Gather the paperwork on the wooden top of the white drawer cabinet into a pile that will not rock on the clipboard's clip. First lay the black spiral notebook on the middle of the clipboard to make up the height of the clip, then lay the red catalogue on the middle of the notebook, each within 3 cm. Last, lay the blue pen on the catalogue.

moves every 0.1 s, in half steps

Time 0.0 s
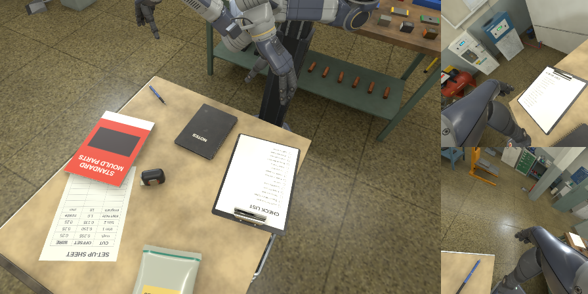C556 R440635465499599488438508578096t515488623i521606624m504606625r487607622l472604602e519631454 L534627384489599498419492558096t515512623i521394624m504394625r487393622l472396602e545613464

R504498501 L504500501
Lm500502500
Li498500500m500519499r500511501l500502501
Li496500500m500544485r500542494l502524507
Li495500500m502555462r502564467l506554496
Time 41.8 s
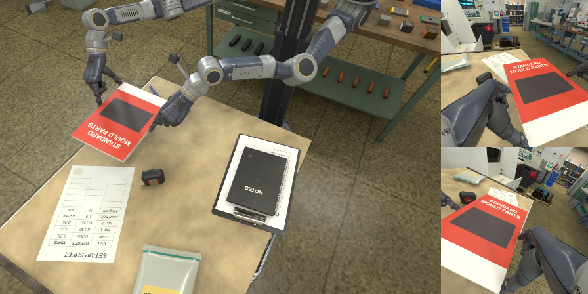C556 R407670420526596488457500410072t512488623i511607623m506544575r490540567l479539559e455637507 L453671397447580527543498590073t509514622i511396624m506456575r490460567l479461559e569644426

Rt515499500i515495503 Lt519493503i512496500
Rt515499499 Lt520493502i513497500
Ri515494503 Lt521494502i513498500
Rt513498499i515494503 Lt522494501
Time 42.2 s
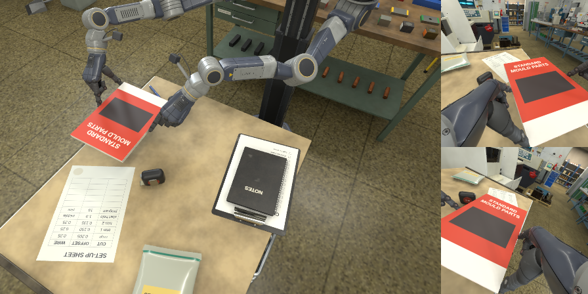C556 R407669421526596487457500410072t513488623i513607623m506544575r490540567l479539559e455637507 L454671397447580527543498590073t511513622i514394623m506456575r490460567l479461559e569644426

Rt508499499i515493503 Li512499500
Rt506499499i516493503 Lt520493502
Rt509499499 Lt517492502
Rt503499500i516492504 Lt515492502i511499501
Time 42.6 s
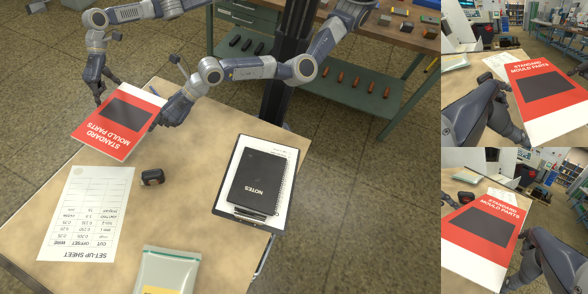C556 R407670421526596487456500410072t512489622i513608622m506544575r490540567l479539559e455637507 L454671397447580527543498590073t513513623i515393623m506456575r490460567l479461559e569644426

Rt507498499i517491504 Lt517493502
Rt505498499i517490504 Lt517493502
Rt508497499i518489504 Lt516494501i512501501
R545496482i518489504 L497486518t515494501i511501501
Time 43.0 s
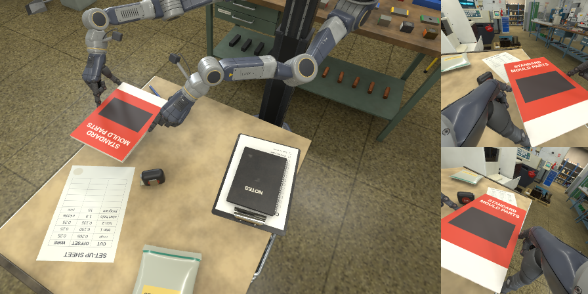C556 R407669420526596487455500411071t510489622i513608622m506544575r490540567l479539559e455637507 L454671397447580527543498590073t513513623i515393623m506456575r490460567l479461559e569644426

R563494474 L513486512
R590494463499486498500i519488505 L539486501t513494502i511501501
R614494451e507522496 L565486490500502506500t512495501
R628496445497486497500e507520491 L582488484500502506500t511495501i511502501
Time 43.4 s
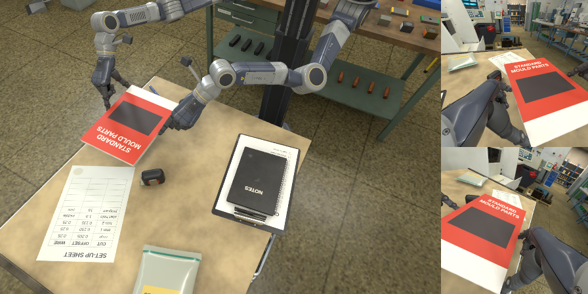C556 R418669415526596487456500410072t510488622i513606623m506544575r490540567l479539559e456641510 L465671392446580526541498591074t512513622i515394623m506456575r490460567l479461559e580650420

R632496444497484495500 L584490484500502506500t509495501
R632496446499484496500t507499500i518489504 L584490484e572528481
R632496446 L582490484499504504500t508495501e571524485
R631496448499486498500t507500500 L582492484t508495502e569526493
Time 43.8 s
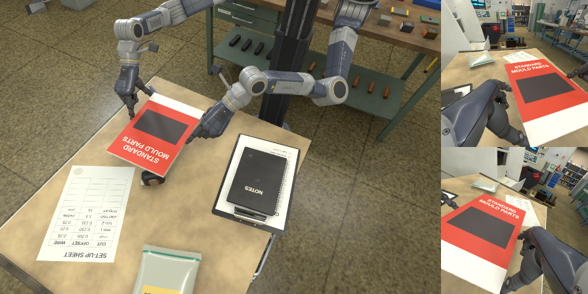C556 R440669406526596488458500409072t511487621i513605624m506544575r490540567l479539559e457645508 L487670384445580524539499592074t510513621i515393623m506456575r490460567l479461559e598657415

R633496449499484498500 L584492482498506506500i512504502e567528498
R634496447 L584492482498504506500i512505502e566524502
R634496447499484496500t503501500 L585492480i512507503e563520505
R633496449t507501501 L582494482499506504500i512509503e558518508
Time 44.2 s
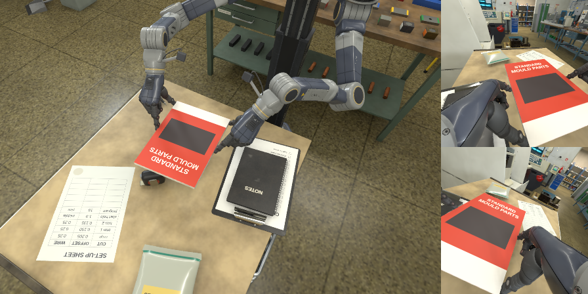C556 R458670397526596488460500409072t511487621i514604624m506544575r490540567l479539559e460645501 L506670377444580523536499593073t510513621i514393623m506456575r490460567l479461559e615663415

R633496451 L580494481499506504500i512510504e555516510
R634494453497484497500t508502501i518491503 L580494481499506504500i512512504e552514513
R634494453i517492503 L580494481i511513504e550512514
R632498452499486496500 L580500483499508504500i511514504e547512518
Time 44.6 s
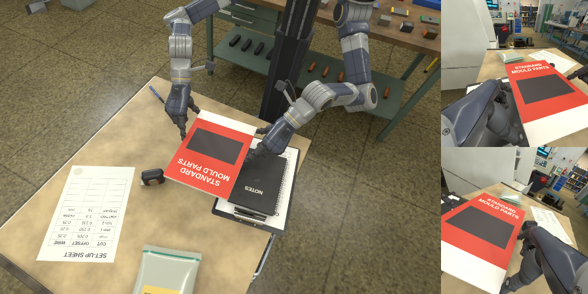C556 R480670387526596489462500408072t512487621i514604624m506544575r490540567l479539559e465645491 L529670368443580522534499594074t510514621i515395623m506456575r490460567l479461559e629667418

R630502452499486496500t506503501 L578506483499506504500t508494502e543514518
R627516455497484497500t504504501i517493502 L571518485t508494502i512514504e535518523
R620530459t505504501 L566532488499508504500e530520527
R603530467497486495500t507504502i517494502 L547532495t503493502
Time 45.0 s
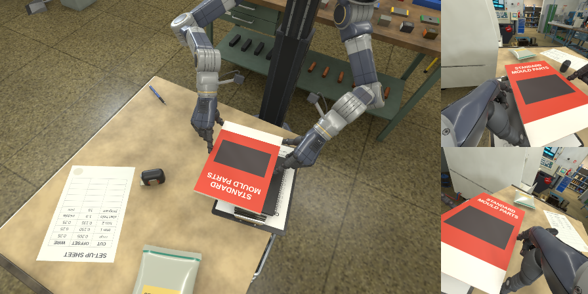C556 R503675377527596490464501407070t512487621i515601625m506544575r490540567l479539559e473644480 L552674359442579520531499595074t512515621i515396624m506456575r490460567l479461559e639671424

R583522478t507504502i517497501 L524526503499508502500t507494502
R560510488495486496500i517498501 L499514510t506494502
Ri517499500 L482504518t508494502
Rt504504501i517500500
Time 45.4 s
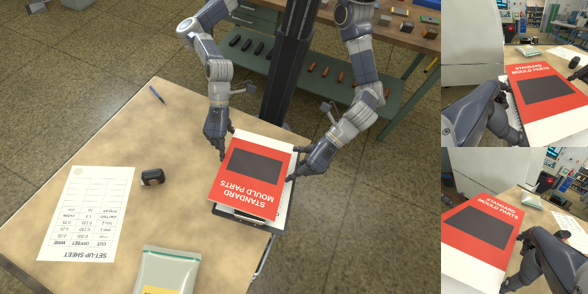C556 R510679374527596491465501406069t513488622i515601625m506544575r490540567l479539559e477646477 L560678356442579519530499595073t511514621i515396624m506456575r490460567l479461559e641673427

Rt506504501i517500500 Li512513504
Ri518501500
R534492497t505503501i518502500
Rt506503501
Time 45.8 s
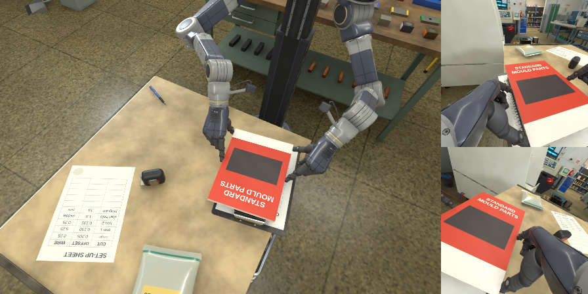C556 R510679374527596491465501406069t512490622i515604624m506544575r490540567l479539559e477646477 L560678356442580519530499595072t511513621i515396624m506456575r490460567l479461559e642673427

Ri517501500 Li513514504
Rt503502500i518500500
Rt507501500
Rt506500501
